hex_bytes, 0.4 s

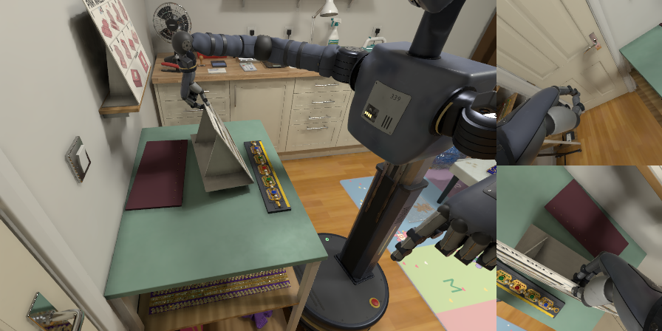R -153 428 907, 65 74 17, -72 67 -18, 0, tips 15 40 124, 24 52 126, 5 53 125, -10 42 56, -22 42 51. L 275 305 207, 0 100 -1, 93 0 37, 0, tips 33 -78 94, 28 -110 122, 5 -40 64, -10 -38 59, -22 -37 55. Base. Camera 718, 2 62 78, 100 -3 0

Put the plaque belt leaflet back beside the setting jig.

7C68098017FB842842FFF8107FB8027FB7EB7FE8008008007F980D7F9800800800800800800800800800FFF800800800800800800800800800800800800800800800800800800
